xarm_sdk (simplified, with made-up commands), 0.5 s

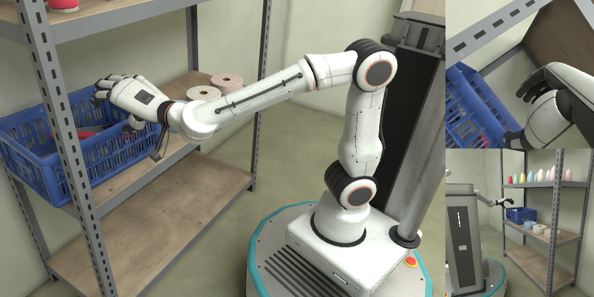R 529 -486 817, 7 -80 -60, 43 -52 74, 80, tips 21 16 176, 30 117 178, 6 117 178, -18 118 173, -39 121 155. Camera 852 365 1294, -54 -63 -56, -77 64 2
arm.set_servo_cartesian([528.6, -485.6, 817.3, 129.1, 17.5, 19.0])
arm.set_gripper_position(498)
arm.move_thumb(21.3, 15.6, 176.4)
arm.move_index(30.3, 116.6, 178.1)
arm.move_middle(6.1, 116.9, 178.3)
arm.move_ring(-17.7, 117.7, 172.7)
arm.move_little(-38.7, 120.6, 154.6)

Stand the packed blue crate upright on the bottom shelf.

arm.set_servo_cartesian([535.5, -483.6, 793.5, 127.8, 5.1, 12.0])
arm.set_gripper_position(496)
arm.move_thumb(21.2, 16.1, 176.4)
arm.move_index(30.3, 116.5, 178.1)
arm.move_ring(-17.7, 117.8, 172.7)
